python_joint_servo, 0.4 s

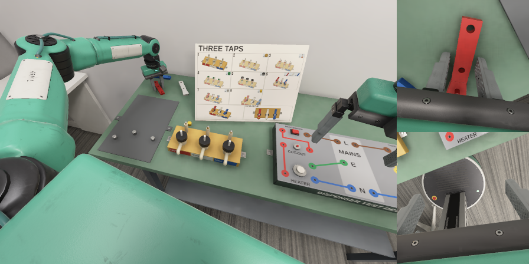R joints 114 45 -85 128 -63 97 -95, 395 -155 288, 0 0 -100, 0 -100 0, 110. L joints 91 53 -110 63 100 -73 -117, 682 527 8, 0 -1 -100, -82 58 0, 34. Torso joints 618. Base. Head 25 52. Camera 123 33 547, 55 26 -79, 43 -90 0
right.servo_j([1.982, 0.785, -1.475, 2.228, -1.103, 1.691, -1.656])
right.gripper.move(0.110)
left.servo_j([1.596, 0.933, -1.928, 1.107, 1.745, -1.273, -2.043])
left.gripper.move(0.034)
torso.move(0.618)
base.move(0.000, 0.000, 0.000)
head.move(0.441, 0.908)

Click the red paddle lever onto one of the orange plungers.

left.servo_j([1.596, 0.932, -1.927, 1.105, 1.746, -1.276, -2.045])
left.gripper.move(0.011)
